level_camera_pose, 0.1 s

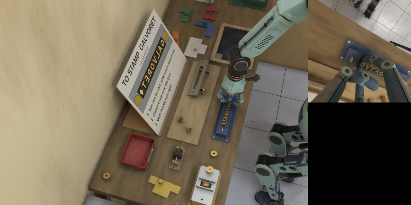R 281 1378 992, 1 100 0, -34 0 -94, 28, tips 0 29 103, 16 10 147, -17 9 147. Base. Camera 1422, -2 81 58, 100 2 0
R570844498501600500466500406028t500500500i500500500m500500500 B500500500

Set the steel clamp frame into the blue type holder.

R570843498501600500465500406027t500494510m499500500
